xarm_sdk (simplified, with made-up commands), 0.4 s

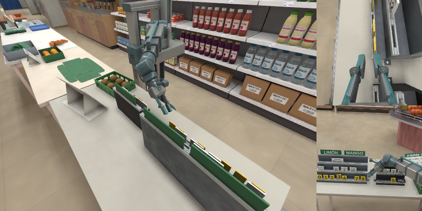R 608 -453 115, 65 0 -76, -1 -100 0, 17. Camera 993 -832 594, -59 50 -64, 67 75 -3
arm.set_servo_cartesian([607.8, -452.6, 115.2, -180.0, -40.7, -0.4])
arm.set_gripper_position(151)

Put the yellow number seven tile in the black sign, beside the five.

arm.set_servo_cartesian([709.5, -467.8, 112.7, -180.0, -40.7, -0.3])
